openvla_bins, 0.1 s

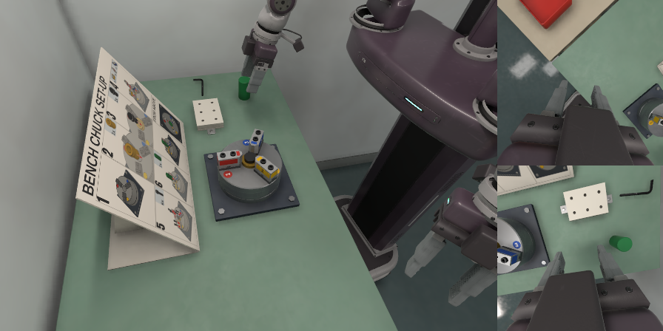R 3 -237 810, -30 63 72, -20 -78 59, 64. L 253 153 396, -26 80 55, -78 -51 37, 48. Base. Camera 624, 4 -63 -77

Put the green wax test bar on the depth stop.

128 120 136 127 133 140 175 128 128 128 128 128 128 130 128 128 128
